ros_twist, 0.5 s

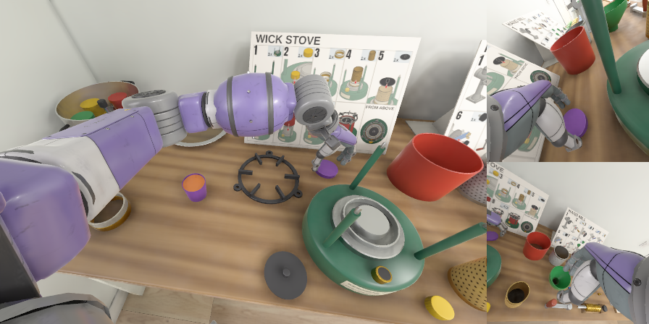R 453 -339 1153, 0 0 -100, 100 10 0, 40, tips 15 19 125, 24 74 125, 7 74 125, -10 40 66. L 574 34 889, 0 0 -100, -79 61 0, 69, tips 15 -5 124, 23 -89 125, 6 -89 125, -10 -39 63. Base. Head 33 48. Camera 165 43 1270, 56 36 -74, 54 -84 0

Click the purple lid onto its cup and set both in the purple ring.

right_twist: {linear: {x: 0.000, y: 0.000, z: 0.000}, angular: {x: 0.00, y: 0.00, z: 0.00}}
right_gripper: {position: 0.040}
right_thumb: {thumb_x: 0.000, thumb_y: 0.000, thumb_z: 0.000}
right_index: {index_x: 0.000, index_y: 0.000, index_z: 0.000}
right_middle: {middle_x: 0.000, middle_y: 0.000, middle_z: 0.000}
right_ring: {ring_x: 0.000, ring_y: 0.000, ring_z: 0.000}
left_twist: {linear: {x: -0.001, y: 0.001, z: -0.022}, angular: {x: 0.00, y: 0.00, z: -0.01}}
left_gripper: {position: 0.069}
left_thumb: {thumb_x: 0.000, thumb_y: -0.004, thumb_z: 0.000}
left_index: {index_x: 0.001, index_y: 0.003, index_z: 0.000}
left_middle: {middle_x: 0.000, middle_y: 0.002, middle_z: 0.000}
left_ring: {ring_x: 0.000, ring_y: -0.002, ring_z: 0.003}
cmd_vel: {linear: {x: 0.000, y: 0.000}, angular: {z: 0.000}}
head: {pan: 0.00, tilt: 0.00}
